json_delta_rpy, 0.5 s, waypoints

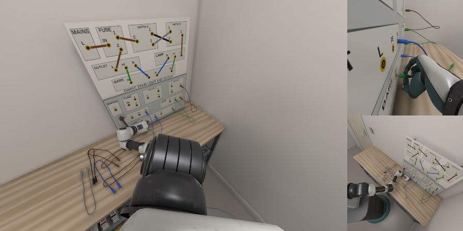R 297 -685 61, 12 -64 -75, -85 -46 25, 0, tips 13 36 106, 20 56 108, 7 45 62, -10 43 56, -22 42 51. Base. Head -84 43. Camera -2 -88 750, 8 -73 -68, -99 -10 0

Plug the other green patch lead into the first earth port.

{"arm": {"position": {"x": 2.4, "y": -1.5, "z": 1.0}, "rotation": {"roll": -0.1, "pitch": 0.0, "yaw": 0.1}, "thumb": {"thumb_x": 6.5, "thumb_y": 18.8, "thumb_z": -11.6}, "index": {"index_x": 2.4, "index_y": -17.4, "index_z": -12.1}, "middle": {"middle_x": 0.0, "middle_y": 0.0, "middle_z": -0.1}, "ring": {"ring_x": -0.1, "ring_y": 0.3, "ring_z": -0.1}, "little": {"little_x": 0.4, "little_y": 0.0, "little_z": -0.1}}, "base": {"forward": 0.0, "left": -0.1, "turn_left": 0.0}, "head": {"pan": 0.1, "tilt": 0.0}}
